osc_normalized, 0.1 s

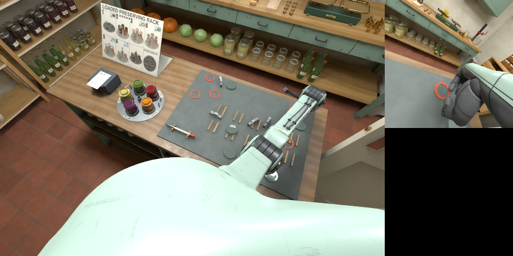R 452 -684 42, 0 -1 -100, 39 -92 1, 6, tips 22 38 129, 24 75 130, 8 52 89, -13 49 80. Head -17 60. Camera 93 -19 796, 48 -14 -87, -29 -96 0

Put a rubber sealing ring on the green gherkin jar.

[0.018, 0.005, -0.065, -0.006, -0.004, 0.000, 0.92, 0.000, 0.000, 0.000, 0.000, 0.000, 0.000, 0.000, 0.000, 0.000, 0.000, 0.000, 0.000, 0.000, 0.000]
